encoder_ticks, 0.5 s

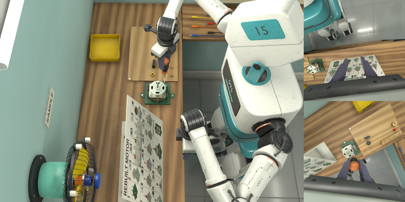R joints 103 61 -84 125 -75 100 113, 351 -244 227, 0 0 -100, -74 -67 0, 31. L joints 109 47 -79 121 -66 104 -111, 339 177 283, 0 0 -100, 16 99 0, 51. Torso joints 371. Base. Camera 526 628 1578, -6 -46 -89, -99 14 -1
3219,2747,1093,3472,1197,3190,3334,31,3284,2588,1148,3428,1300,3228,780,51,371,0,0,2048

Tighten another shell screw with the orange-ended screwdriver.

3180,2734,1137,3467,1189,3207,2602,22,3284,2589,1148,3428,1299,3228,780,51,371,0,0,2048
